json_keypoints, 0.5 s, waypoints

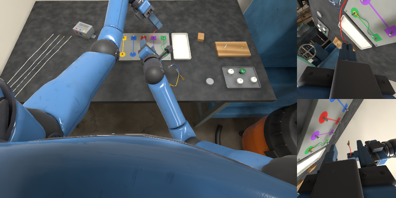R 592 105 111, 91 28 -31, 2 71 70, 50. L 692 68 146, -13 -72 -68, 76 37 -54, 3. Camera 88 10 642, 39 7 -92, 17 -98 0
{"right": {"points": [482.8, 71.0, 147.6, 591.2, 79.8, 85.8, 592.4, 129.8, 135.3]}, "left": {"points": [707.3, 154.7, 227.4, 701.0, 72.1, 139.7, 683.4, 63.5, 152.2]}}

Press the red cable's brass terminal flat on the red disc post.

{"right": {"points": [462.9, 50.6, 153.0, 569.3, 72.3, 91.0, 567.0, 119.2, 143.4]}, "left": {"points": [707.1, 154.3, 227.4, 700.2, 71.9, 139.9, 685.0, 64.2, 150.7]}}
